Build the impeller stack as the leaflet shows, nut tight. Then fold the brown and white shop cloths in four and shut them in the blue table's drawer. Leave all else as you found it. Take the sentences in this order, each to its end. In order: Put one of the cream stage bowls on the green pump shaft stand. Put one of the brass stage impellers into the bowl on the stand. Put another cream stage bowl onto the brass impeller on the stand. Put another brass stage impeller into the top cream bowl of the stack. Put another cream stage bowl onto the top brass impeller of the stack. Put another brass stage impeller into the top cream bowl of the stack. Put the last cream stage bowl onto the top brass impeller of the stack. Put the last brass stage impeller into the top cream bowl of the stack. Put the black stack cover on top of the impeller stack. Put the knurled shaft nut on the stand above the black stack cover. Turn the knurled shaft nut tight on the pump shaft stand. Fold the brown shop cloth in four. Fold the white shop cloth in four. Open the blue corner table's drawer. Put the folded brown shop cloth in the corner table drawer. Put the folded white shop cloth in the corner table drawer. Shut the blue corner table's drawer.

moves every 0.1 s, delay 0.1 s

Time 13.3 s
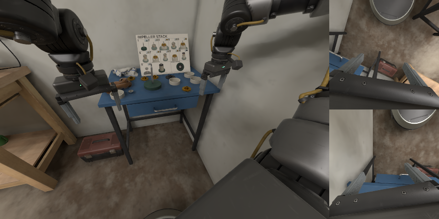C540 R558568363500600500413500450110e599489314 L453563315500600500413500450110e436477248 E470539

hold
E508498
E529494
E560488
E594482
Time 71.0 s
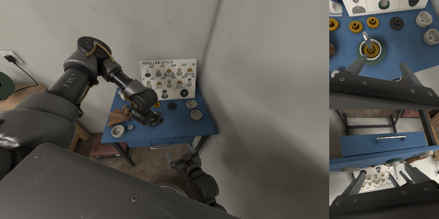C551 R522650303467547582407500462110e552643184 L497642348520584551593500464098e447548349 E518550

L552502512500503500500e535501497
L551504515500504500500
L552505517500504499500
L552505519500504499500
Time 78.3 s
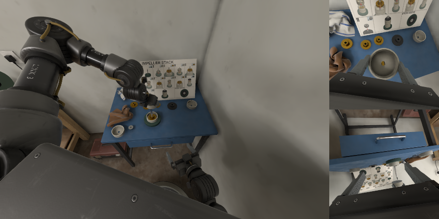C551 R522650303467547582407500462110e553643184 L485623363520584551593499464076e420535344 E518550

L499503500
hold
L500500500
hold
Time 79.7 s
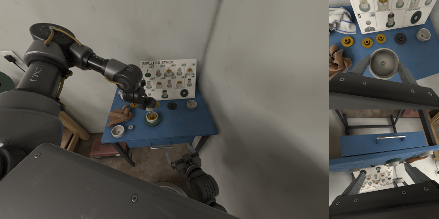C551 R522650303467547582407500462110e552643184 L484628363519584551594500465076e419538344 E518550

L500506500
L500506500
L500506500
L500505500
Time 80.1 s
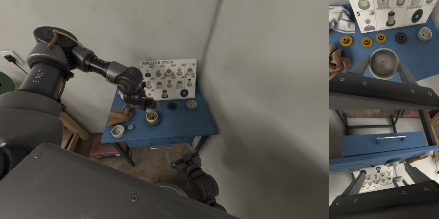C551 R522650303467547582407500462110e552643184 L484630363519584551594500465076e420540345 E518550

L500505500
L500506500
L500506499
L500506499
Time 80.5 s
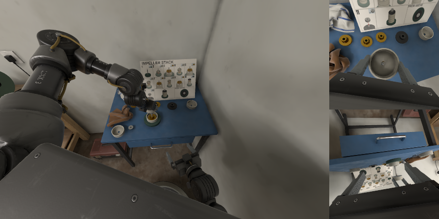C551 R522650303467547582407500462110e552643184 L484633363519584551594500465076e420542345 E518550

L500506500
L500506500
L500505500
L500506500
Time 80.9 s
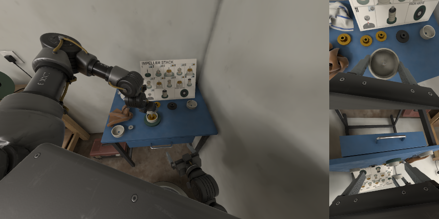C551 R522650303467547582407500462110e552643184 L484635363519584551594500465076e420545345 E518550

L500506500
L500506500
L500505499
L500506499
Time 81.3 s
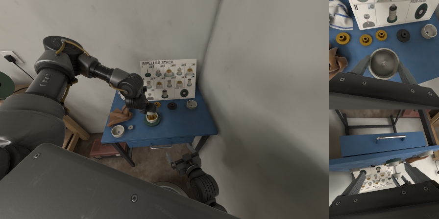C551 R522650303467547582407500462110e552643184 L484638363519584551594500465076e420547346 E518550

L500506500
L500506500
L500505500
L500506500
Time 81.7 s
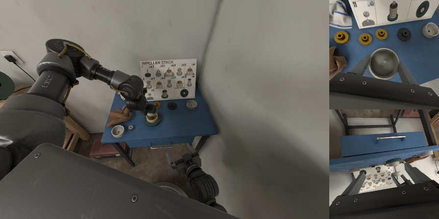C551 R522650303467547582407500462110e552643184 L484640363519584551594500465076e420549346 E518550

L500506500e501502500
L500506500
L500505500
L500506499
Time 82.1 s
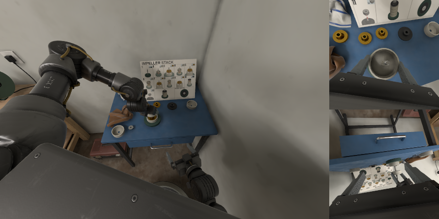C551 R522651303467547582407500462110e552643184 L484643363519584551594500465076e420550346 E518550

L500505500
L500506500
L500506500
L500506499
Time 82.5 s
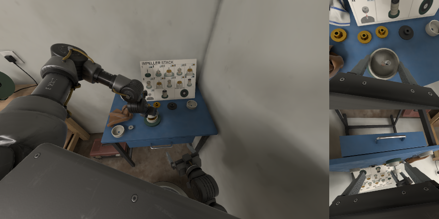C551 R522651303467547582407500462110e553643184 L484645363519584551594500465076e420552346 E518550

L501505500
L501506500
L500506500
L500506499
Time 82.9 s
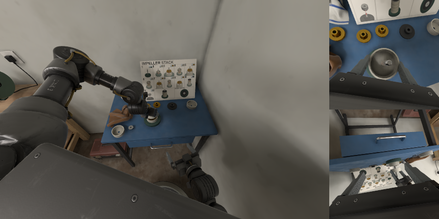C551 R522651303467547582407500462110e552643184 L484648363519584551594500465076e420555346 E518550

L500505500
L500505500
L500506500
L500506500
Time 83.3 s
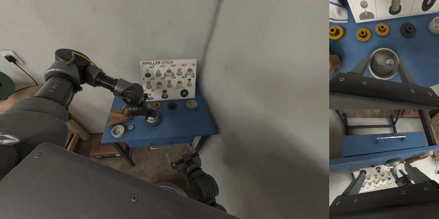C551 R522651303467547582407500462110e552643184 L484650363519584551594500465076e420557346 E518550

L500506500
L500506499
L500506499
L500505500
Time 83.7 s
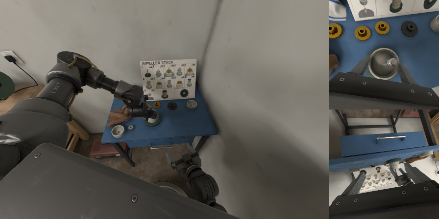C551 R522651303467547582407500462110e553643184 L484653363519584551594500465076e419559346 E518550

L500500500
hold
hold
hold
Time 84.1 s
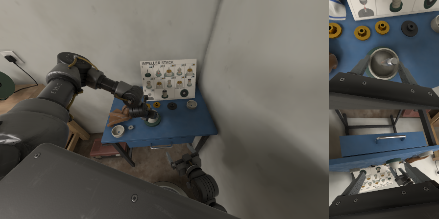C551 R522651303467547582407500462110e553643184 L484653363519584551594500465076e419559345 E518550

hold
hold
L500500500500500500518
hold
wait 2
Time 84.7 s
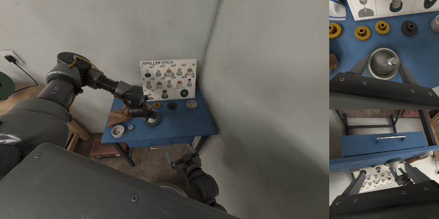C551 R522650303467547582407500462110e552643184 L484653363519584551594500465087e419559346 E518550

hold
hold
L500497500
L500493500
L500486500
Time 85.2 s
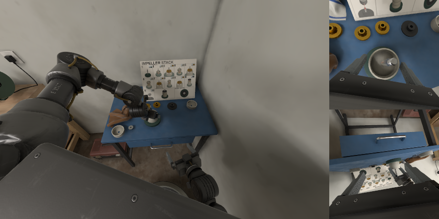C551 R522651303467547582407500462110e553643184 L484652363519584551594500465094e419559346 E518550

L500479500
L500469500
L500462500
L500456501e499462497
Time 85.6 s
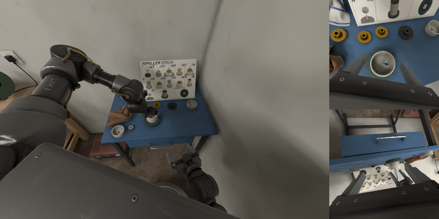C551 R522651303467547582407500462110e553643184 L484643363520584551593500465094e419553346 E518550

L499454502500501500500e495461495
L496460507500504500500e484469491
L493470512500507500500
L488483519499511500500
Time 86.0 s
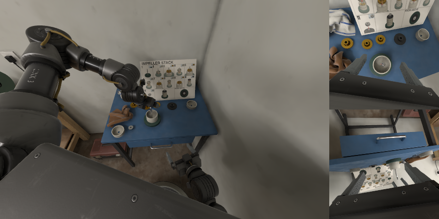C551 R522651303467547582407500462110e552642184 L483626365522584550592500461094e416539344 E518550

L484493524499514500500
L482500528500517500500
L482503529501518500500
L482504529501519500500
